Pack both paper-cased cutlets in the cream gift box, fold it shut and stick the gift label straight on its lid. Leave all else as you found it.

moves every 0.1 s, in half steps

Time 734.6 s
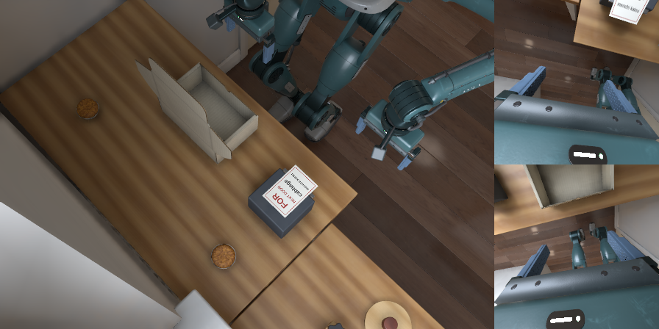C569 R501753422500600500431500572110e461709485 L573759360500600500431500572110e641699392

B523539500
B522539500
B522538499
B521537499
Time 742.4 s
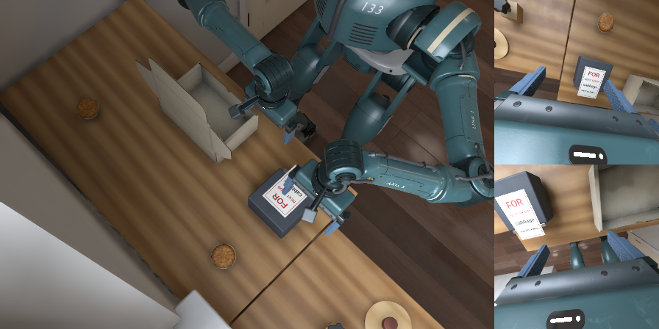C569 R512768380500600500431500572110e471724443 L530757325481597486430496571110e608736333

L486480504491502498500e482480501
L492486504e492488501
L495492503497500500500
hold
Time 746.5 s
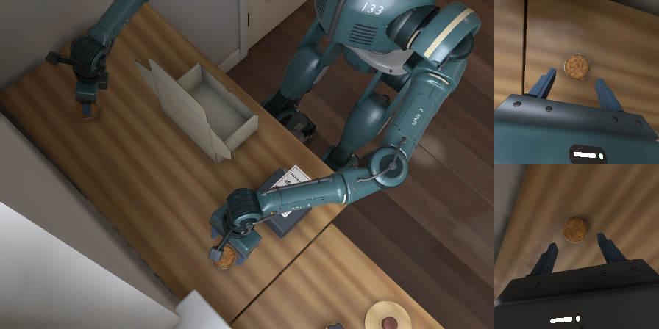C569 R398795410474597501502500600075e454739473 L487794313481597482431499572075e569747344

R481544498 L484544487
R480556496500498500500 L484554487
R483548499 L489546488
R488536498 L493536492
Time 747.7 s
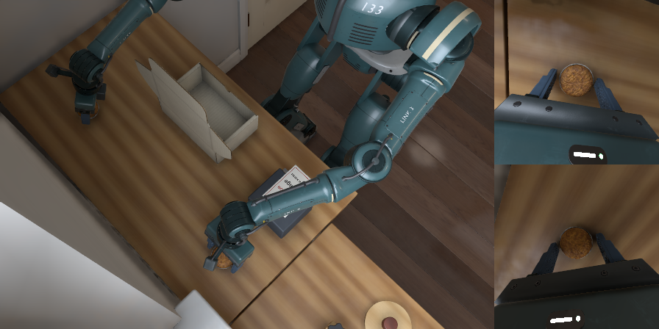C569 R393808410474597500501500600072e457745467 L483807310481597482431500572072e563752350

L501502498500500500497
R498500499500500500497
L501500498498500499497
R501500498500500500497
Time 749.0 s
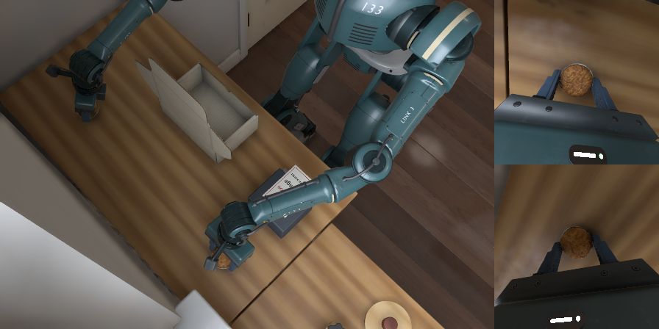C569 R393808410474597500501500600058e457745467 L484807310481597482431500572059e563752349

R500458500 L498458499e501472493
R500444500 L500442500
R500448500 L500446500
R500468500 L499466502
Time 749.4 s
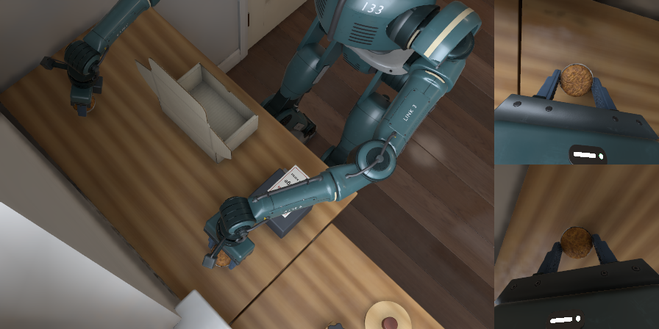C569 R393798410474597500501500600058e456741468 L483798310481596482431500572059e564746348

R500488500
L500498500
hold
R502496504500502500500 L503498503500502500500
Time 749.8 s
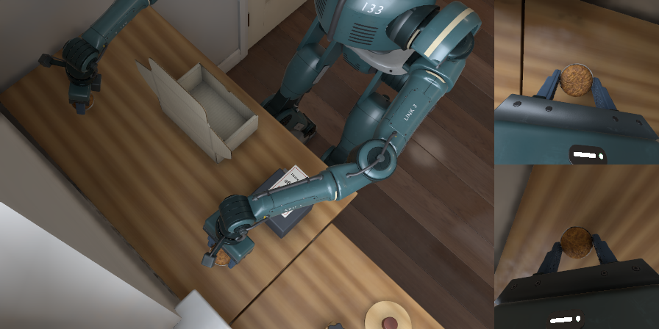C569 R393797410474597500501500600058e456740468 L483796310481597482431500572059e564746348

R507476526500510500500 L516484528500516500500
R513454554500518500500 L532466556500530500500
R521438573500524500500 L545454575500538500500
R528436579498526499500 L552450586501544498500
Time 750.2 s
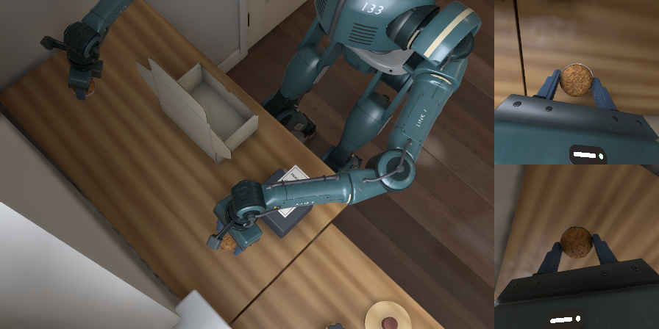C569 R395791417474596503510500600058e453736480 L488792318479596484442500581059e574746341

R544440576500528497500 L550454594501548498500
R568450568501530498500 L543458602501550498500e549492481
R589466552501530498500 L533468609503552500500e533494488
R605480536501528498500 L519478616503556500500e511498496
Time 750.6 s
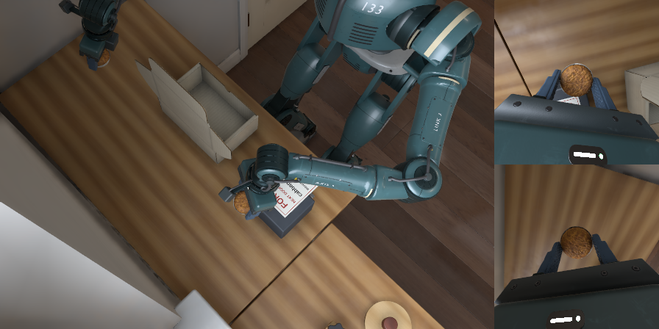C569 R408778433475596508532500595058e452732498 L498782340475597493476501597059e585745337

R612490524500526497500 L510490596501546498500
R614494518500524497500 L503496551501524498500
R613498504501524498500
R611506484501524498500 L500500500
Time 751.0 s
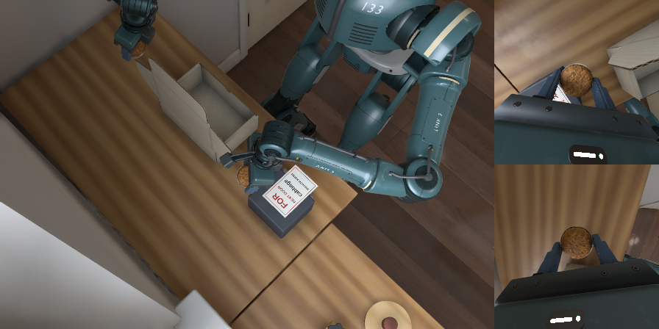C569 R430776437476596512548501587058e452732505 L500781353475597499497501600059e585745337

R604514461501524498500
R596520441500522497500e495488429
R589522428500520497500e498478416
R583522426501520498500e503482407
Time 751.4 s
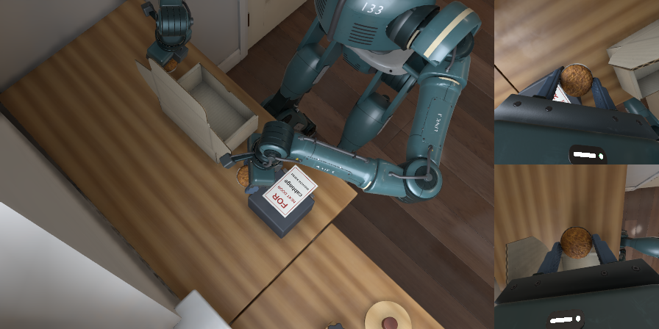C569 R448779428479597515560501580058e452731493 L500781353475597499497500600059e585745337

R582524425501520498500e509482407
R582526425498520499500e516488405
R563518441498514499500
R532508470500508500500
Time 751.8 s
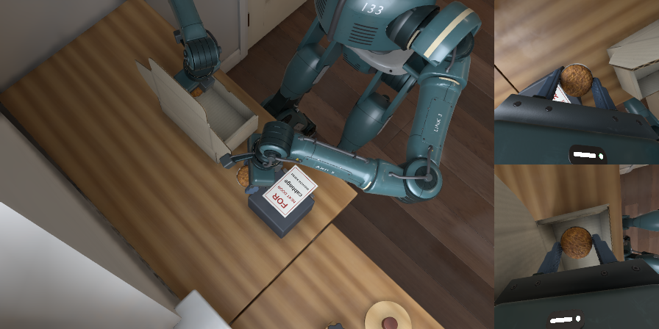C569 R465784413481597518571500571058e454728474 L500781353475597499497500600059e585745337

R508502493
hold
R499500502498498499500
hold
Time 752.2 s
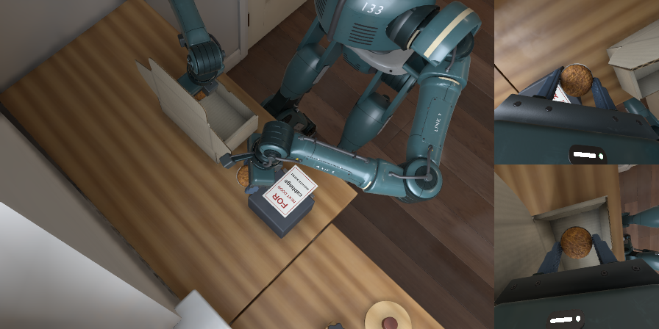C569 R468785411482596519572500569058e454729473 L500781353475597499497500600059e585745337

hold
R499536502
R499572502
R499592504
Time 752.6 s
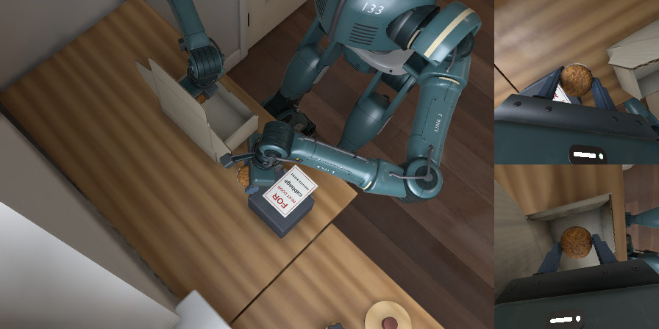C569 R467790411482597518572500570058e454732473 L500781353475597499497500600059e585745337

R499586502500502500500
R499568502
R500548500
R500524500
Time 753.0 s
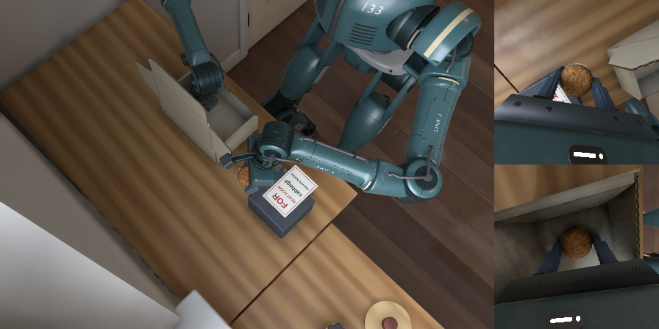C569 R467807411482597519572500569058e454739472 L500781353475597499497500600059e585745337

R500508500
hold
hold
R500504500500500500516
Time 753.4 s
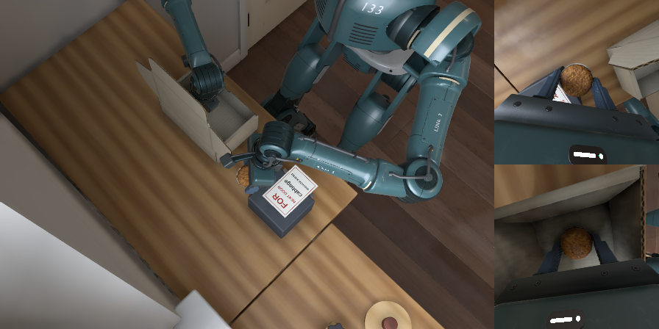C569 R467807411482597519572500569058e454740472 L500781353475597499497500600059e585745337

hold
R500502500
hold
R500492500 L502498507500504500500
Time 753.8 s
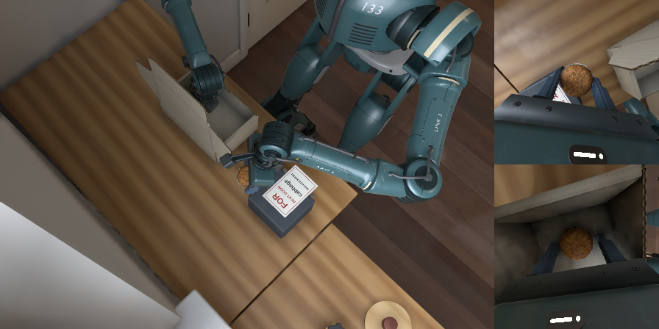C569 R467808411482597519572500569075e454740472 L500781353475597499497500600059e585745337

R500462500 L507488539500520500500
R502426501 L511478576500536500500
R499406504 L507484596502546501500
R494408511498498499500 L497500596502550501500e474502510
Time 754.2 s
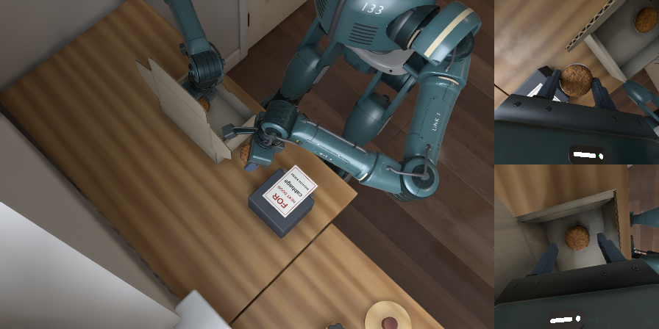C569 R467793412482597518572500569075e454734474 L501778368475597506523500597059e583745338

R482418522493498492500 L477514589500550500500e454504519
R472424534486500486500 L456516586500548500500e435506530
R465434544481502482500 L442516582500546500500e426504538
R463438549479500481500 L436514579502546501500
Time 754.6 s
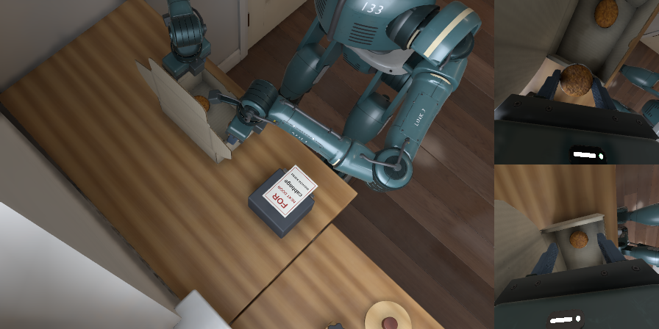C569 R461778419492599508572500569075e452728487 L492781385478597514554500584059e571746343

R461442551479500481500 L434514578502544501500
R461442551479500481500 L441514573500540500500
R460442550481500479500 L462508547500526500500
R462444547481500482500 L486502517
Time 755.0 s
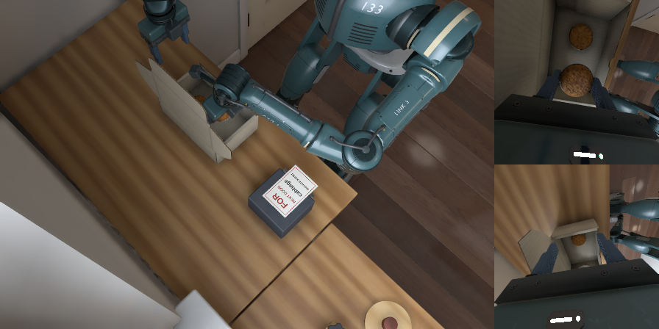C569 R454767429505600495572500569075e453728505 L482783397482597519572500569059e557747353

R476464530489500488500
R491486511
hold
hold
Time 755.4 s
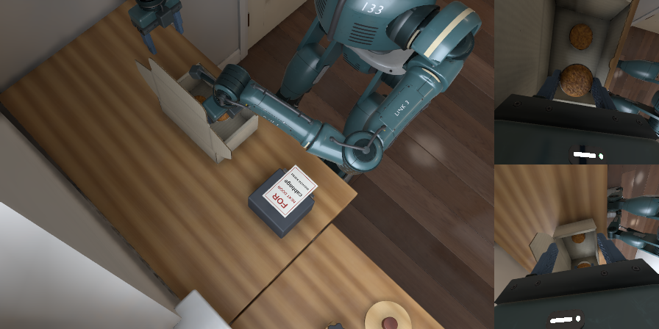C569 R451762432510599490572500569075e454728511 L482783397482597519572500569059e557747353

L498536499
L500574497
L501594496
L500588497499498502500
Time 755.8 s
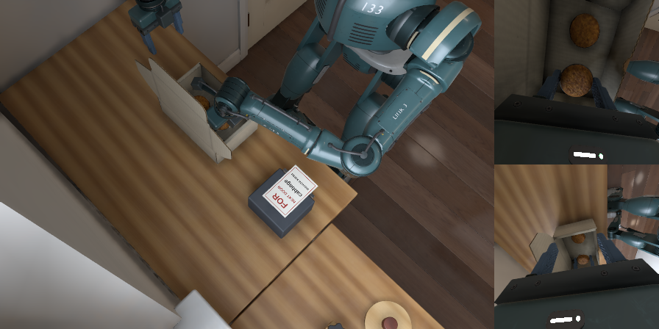C569 R451762432510599490572500569075e454728510 L482795397482597519572500569059e558753354

R502500501 L500570500e505528504
L500550500
L501524498
hold
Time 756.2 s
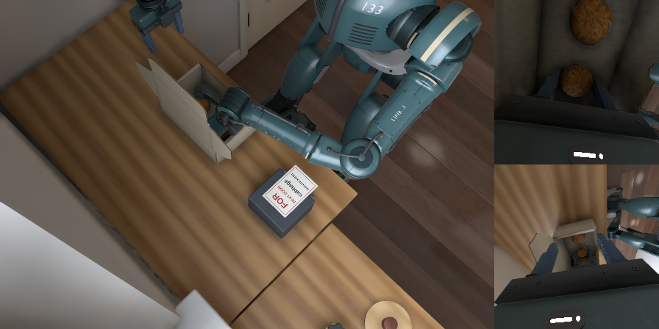C569 R451762432510599490572500569075e454728510 L482807397481596519572500570059e560758354

hold
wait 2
L500500500500500500516
hold
hold
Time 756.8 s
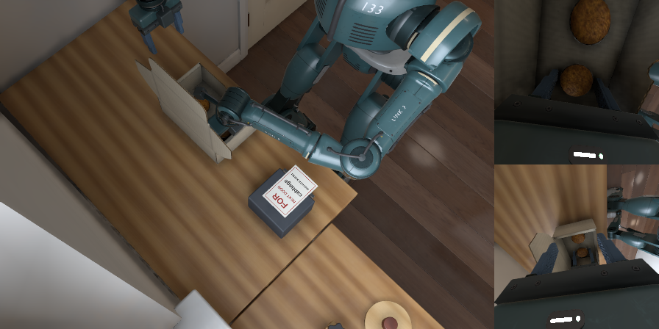C569 R451762432510599490572500569075e454728510 L482807397481596519572500570072e560758354

hold
L500494500
L500464500
L499428502
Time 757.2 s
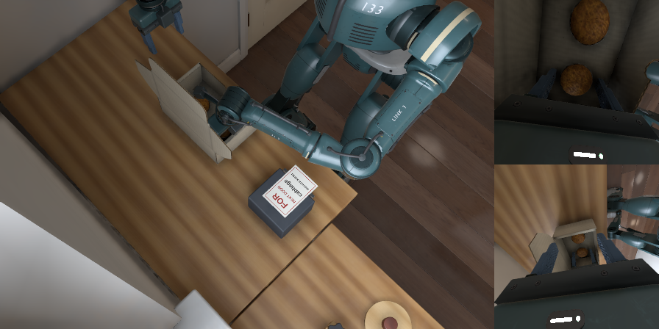C569 R451763432510599490572500569075e454728510 L482806397481597519572500570075e560757354

L499410502
L500408500
L500404500
L500408500e490448500
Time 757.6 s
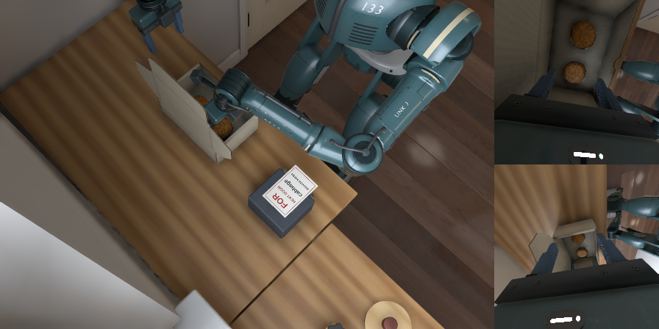C569 R451763432510599490572500569075e454728510 L482785397481597518572501570075e558748353

L499440502
L500478500
L500500500
hold
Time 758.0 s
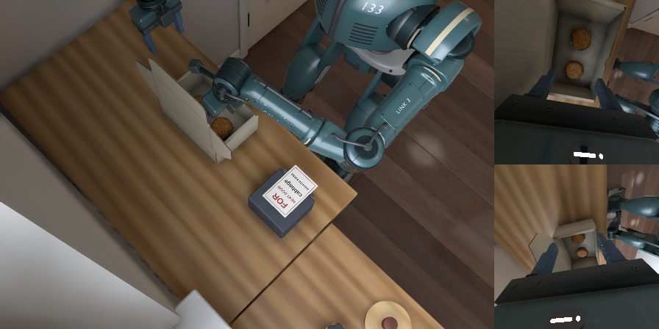C569 R451763432510599490572500569075e454728511 L482777397481597518572501570075e557743353

B499500500
B494505502
B485513505
B475521508
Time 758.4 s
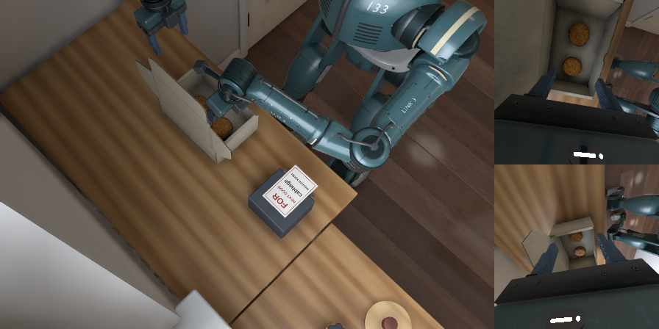C569 R456763432510599490572500570075e457728510 L487778396482597518571500570075e561743353

B468527510
B466529511
B469526511
B476520509
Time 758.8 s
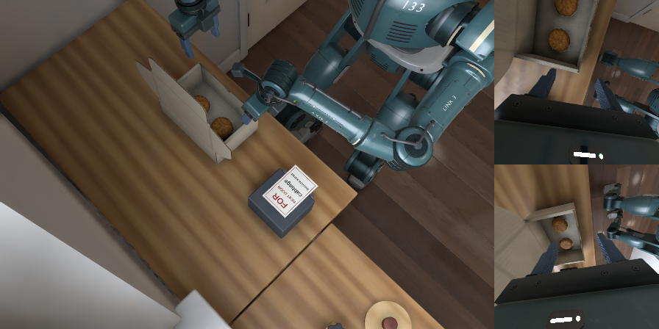C569 R473762429510599491570500572075e473728508 L505777395481597518569501572075e581743354

B486512505
hold
hold
hold
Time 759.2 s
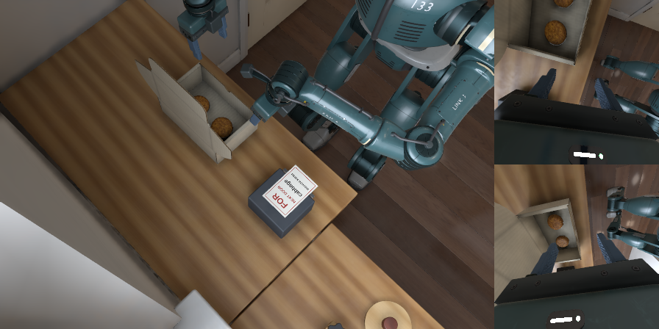C569 R477763429510599491569500572075e477728507 L510777395481597517569501573075e587743354

hold
hold
hold
hold
R467488501497502497460 L491472465507502507460
